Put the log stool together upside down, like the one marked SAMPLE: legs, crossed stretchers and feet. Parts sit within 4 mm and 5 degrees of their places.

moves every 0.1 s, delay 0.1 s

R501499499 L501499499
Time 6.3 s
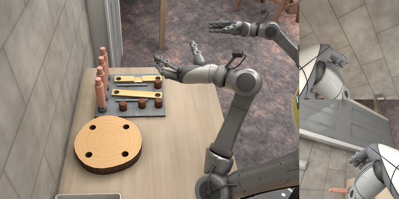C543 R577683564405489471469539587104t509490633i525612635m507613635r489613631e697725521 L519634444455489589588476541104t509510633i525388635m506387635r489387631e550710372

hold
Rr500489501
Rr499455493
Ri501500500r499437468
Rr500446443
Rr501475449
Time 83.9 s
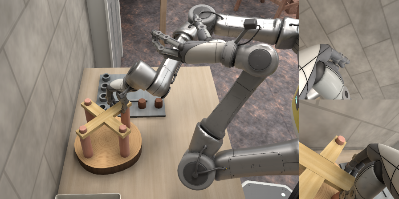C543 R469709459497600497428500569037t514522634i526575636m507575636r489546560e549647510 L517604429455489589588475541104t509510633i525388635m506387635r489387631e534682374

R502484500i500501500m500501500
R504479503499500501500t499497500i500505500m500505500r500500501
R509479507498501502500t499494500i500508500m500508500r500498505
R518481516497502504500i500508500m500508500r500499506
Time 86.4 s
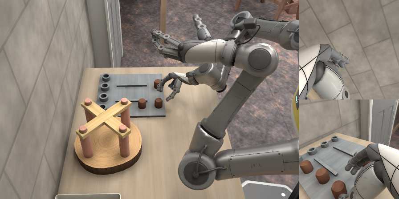C543 R516736508442576471456500590052t513516634i526585636m507585635r489544571e609683567 L517604429455489589588475541104t509510633i525388635m506387635r489387631e535683373

hold
hold
hold
R497506496e500512495
R493512495t500501500i500497500m500498500e501524490
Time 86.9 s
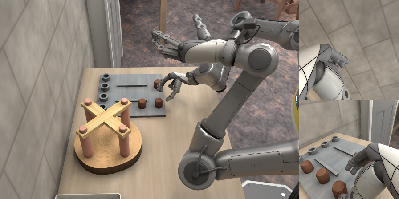C543 R515736508442576471456500590052t513516634i526585636m507585635r489544571e608683567 L517604429455489589588475541104t509510633i525388635m506387635r489387631e535683373

R492516495t501505500i500494499m500495500e502528488
R492517494e501526487
R492515494i500494500m500495500e499520489
R494513496t501503500m500495500e497512492
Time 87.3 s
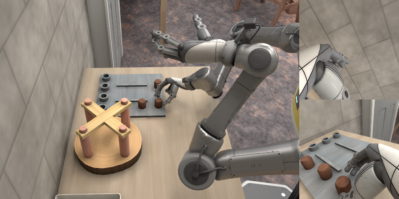C543 R512743506442576471456500590044t514520634i526580635m507581635r489544571e609694562 L517604429455489589588475541104t509510633i525388635m506387635r489387631e535682373

R497506497t500503500i500496500m500495500
Rt500503500i500495500m500495500
R501499499t500503500i500495500m500495500
Rt501503500i500495500m500495500
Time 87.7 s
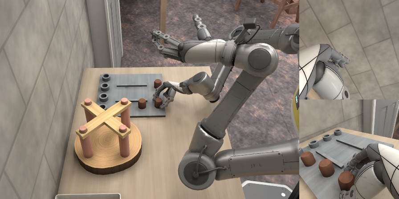C543 R510746505442576471456500590036t514523634i526575635m507575635r489544571e609697560 L517604429455489589588475541104t509510633i525388635m506387635r489387631e535683373

Rt500499500i500495500m500498500
Rt500503499i499498499
Rt501512498i499496499m499495498r500500498
Rt502520496i499493498m499492497r500500497
